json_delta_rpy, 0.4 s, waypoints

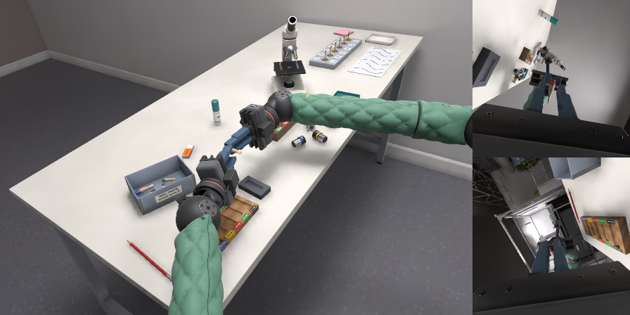R 1014 -29 150, -3 100 -8, -19 -9 -98, 10. L 992 -1 150, 49 -87 -2, 21 10 97, 22. Camera 498 421 641, 59 -53 -61, -71 -70 -8

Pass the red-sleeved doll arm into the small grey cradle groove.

{"right": {"position": {"x": -2.7, "y": -2.9, "z": -9.4}, "rotation": {"roll": -9.3, "pitch": -1.3, "yaw": 1.1}, "grip": 0.08}, "left": {"position": {"x": -26.4, "y": 48.7, "z": 15.5}, "rotation": {"roll": 0.2, "pitch": 0.0, "yaw": -0.1}}}
